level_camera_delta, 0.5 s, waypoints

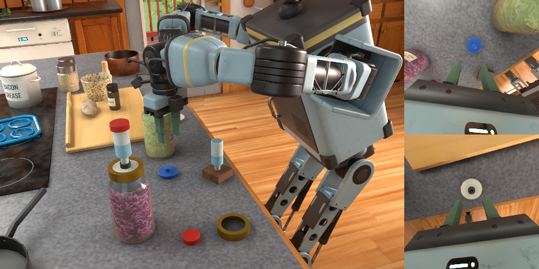R -116 506 1279, 0 100 1, -29 -1 96, 46. L -103 456 893, 0 100 0, 65 0 76, 42. Base. Camera 592, -2 46 89, 100 3 0

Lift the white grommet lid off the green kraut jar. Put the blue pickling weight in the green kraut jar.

R498509501500500500500 L487558518500540501500 B500500500
